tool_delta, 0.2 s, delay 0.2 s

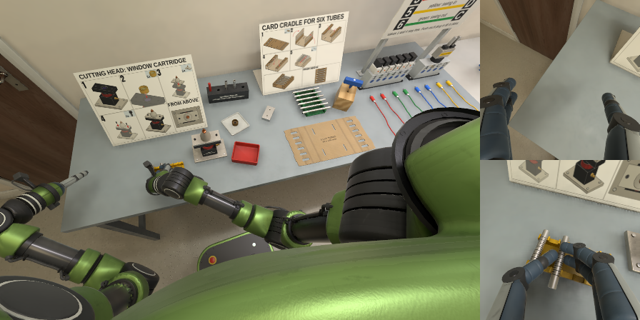R -310 718 316, -31 68 66, 83 -14 54, 5, tips 0 -12 145, 12 9 145, -12 11 146. L -593 633 221, -40 77 50, 77 -2 64, 126, tips 0 75 145, 12 -74 147, -12 -74 147. Base. Camera 755, 0 89 45, 100 0 0

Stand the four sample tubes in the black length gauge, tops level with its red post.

R504501495499500499503t500498500i500503500m500503500 L500500500500500500500 B500500500
